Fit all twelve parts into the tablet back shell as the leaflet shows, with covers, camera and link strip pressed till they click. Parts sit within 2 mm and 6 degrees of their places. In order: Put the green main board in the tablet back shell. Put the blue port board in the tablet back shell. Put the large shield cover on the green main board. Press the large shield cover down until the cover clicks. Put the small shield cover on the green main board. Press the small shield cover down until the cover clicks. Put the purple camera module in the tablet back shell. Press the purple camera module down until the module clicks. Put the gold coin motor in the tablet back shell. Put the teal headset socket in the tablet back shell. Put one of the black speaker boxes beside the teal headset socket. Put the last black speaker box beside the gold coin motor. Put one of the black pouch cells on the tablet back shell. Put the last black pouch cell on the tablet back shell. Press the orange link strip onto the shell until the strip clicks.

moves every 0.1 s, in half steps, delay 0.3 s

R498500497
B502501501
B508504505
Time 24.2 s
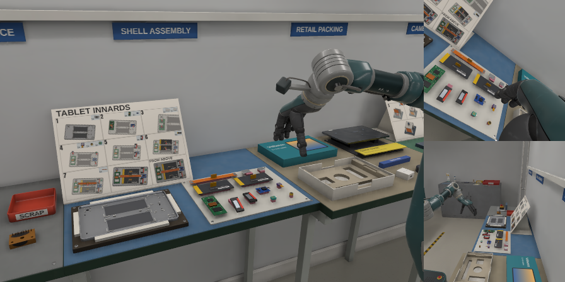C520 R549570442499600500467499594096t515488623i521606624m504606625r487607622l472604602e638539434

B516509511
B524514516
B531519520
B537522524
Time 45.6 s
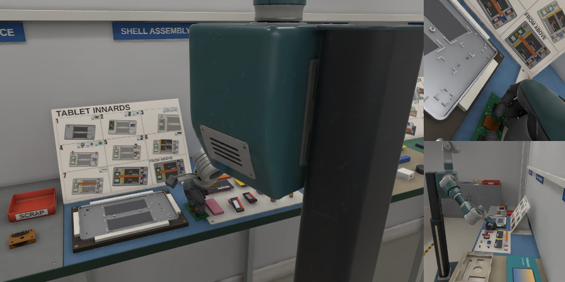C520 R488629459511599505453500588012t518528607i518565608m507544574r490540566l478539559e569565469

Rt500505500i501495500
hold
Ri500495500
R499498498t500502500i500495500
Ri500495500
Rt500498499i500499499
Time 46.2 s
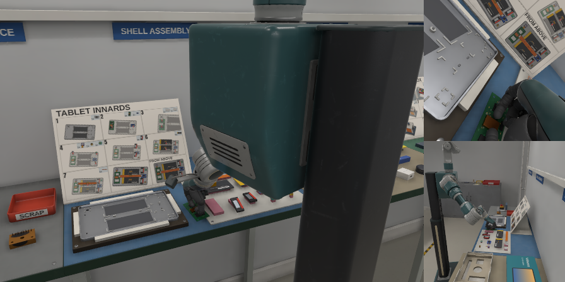C520 R488629459511599505453500588005t518532607i518561608m507544574r490540566l478539559e569565469

Rt500501498i500497498m500500498r500500498l501500499
Rt500503498m500500497r500500497l501500497
Ri501496498m500500497r500500497
Rt500504498i501495498m500500497r500500497l501500497
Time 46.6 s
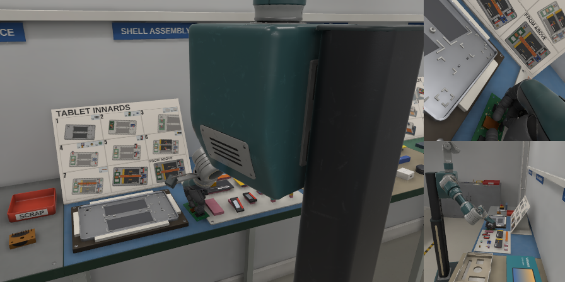C520 R488629460511599505453500588005t518531607i518558608m507544574r490540566l478539559e569565469

Rm500500497r500500497
Rm500500497r500500497l500500498
Rm500500497r500501497l500501498
R499496498
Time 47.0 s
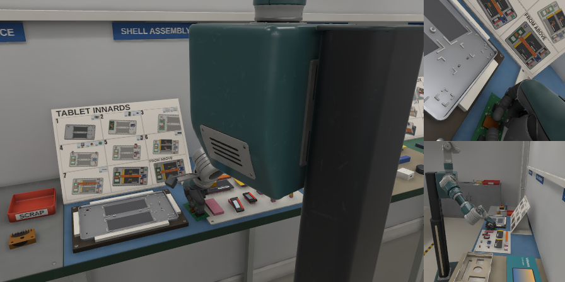C520 R488629459511599505453500588004t518532607i518559608m507544570r490540562l479539556e569565469

R499488498m500500497l500501499
R499472498
R496456497m500501498r500501499l500501499e498482513
R479452491e477488513
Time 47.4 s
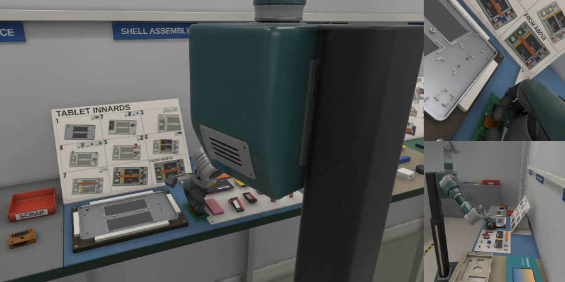C520 R488629459511599505453500588004t518532607i518559608m507544567r490541559l479540553e569565469

R449458483499502503500e448504506
R421472473497504504500e423518497
R405488469497504504500e408524487
R398498465500504504500e401524480
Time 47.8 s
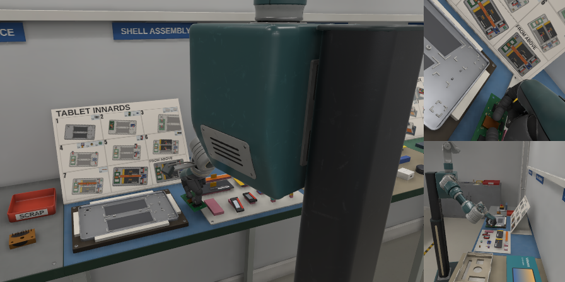C520 R485620459510599505453500588004t518532607i518559609m507545564r490541558l478541552e567563471

R396500466500504504500e403520474
R396500466498504505500e405516470
R396500466498502505500e408510467
R398500465498502505500e410506461
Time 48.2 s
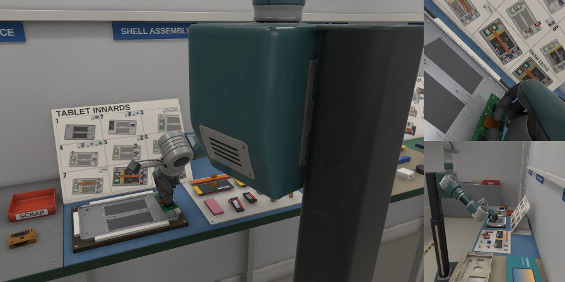C520 R464618452507600504456500590004t518532607i518559609m507545564r490541558l478541552e548567469

R398498465499504507500e411502456
R399498467499504507500e416498453
R405500469498504505500e421494453
R419506474500502504500
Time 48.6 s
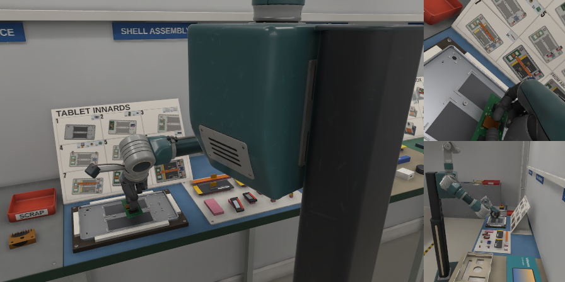C520 R442618445504600502458500591004t518532607i518559609m507545564r490541558l478541552e527570461

R437514478500502504500e448490465
R460518486e466488480
R483520494e483490494
R499516498e497494502
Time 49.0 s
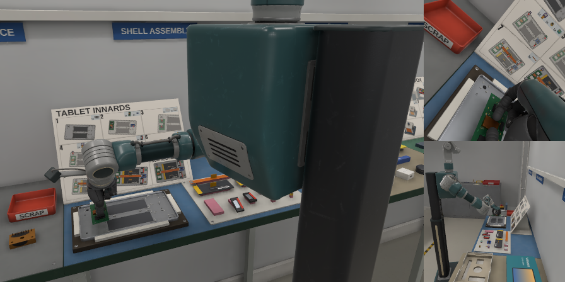C520 R422619439501600501460499592004t518532607i518559609m507545564r490541558l478541552e510569451

hold
R502502499
hold
hold
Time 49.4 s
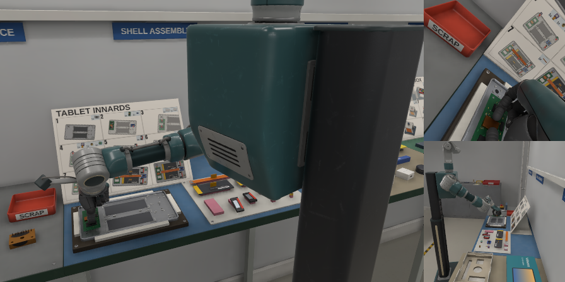C520 R419623438500600501461499592004t518532607i518559609m507545564r490541558l478541552e505567448

hold
R502498499
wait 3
R499502498498500505500
R499506498498500508500
